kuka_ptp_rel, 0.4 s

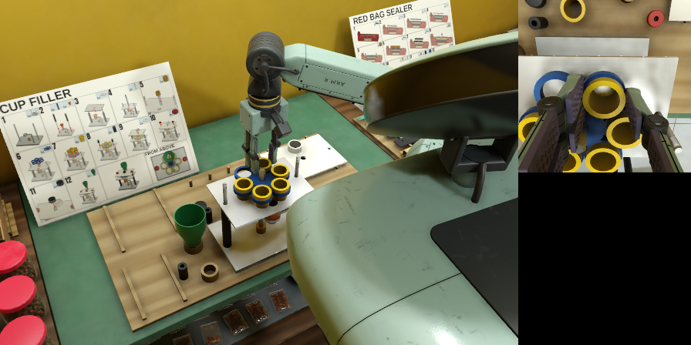R joints 57 106 -66 115 -64 104 -123, 615 30 206, 0 0 -100, 13 -99 0, 37. Torso joints 618. Base. Camera -91 338 864, 68 -29 -67, -38 -93 2

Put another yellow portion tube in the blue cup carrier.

GRIP(52.3)
